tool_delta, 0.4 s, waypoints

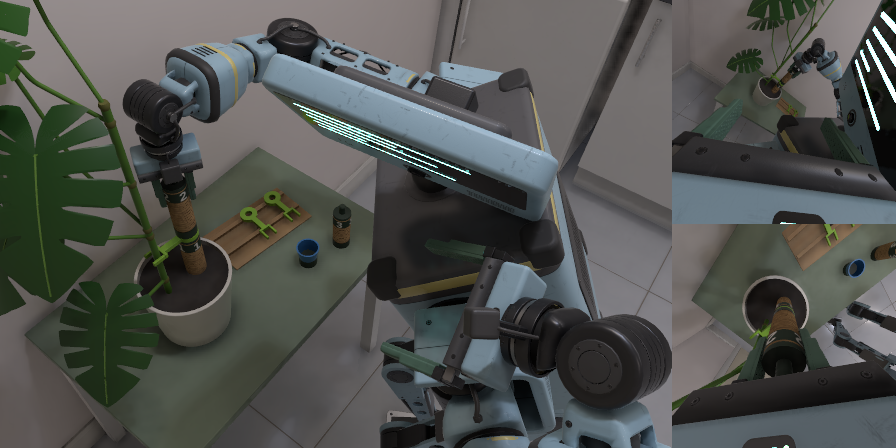R -279 844 760, 0 100 -1, 93 0 37, 43. L 96 549 352, -66 47 58, 41 -41 81, 110. Base. Camera 1226, 1 77 64, 100 -2 0

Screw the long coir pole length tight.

R500500500500500558495 L500500500 B500500500
